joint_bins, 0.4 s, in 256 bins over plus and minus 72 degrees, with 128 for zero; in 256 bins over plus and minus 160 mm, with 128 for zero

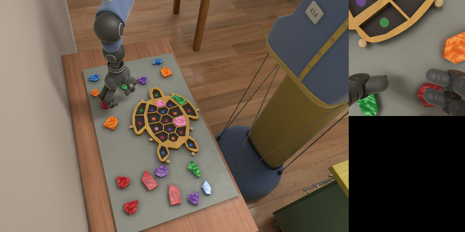R joints 90 43 -108 99 -71 -4 126, 765 -272 921, 2 1 -100, 94 34 2, 49, tips 0 -37 160, 15 35 161, -15 35 161. Torso joints 824. Camera 886 384 1813, -28 -46 -84, -91 42 8

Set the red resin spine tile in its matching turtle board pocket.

123 125 132 112 128 128 152 82 128 128 128 128 128 128 128 128 128 127
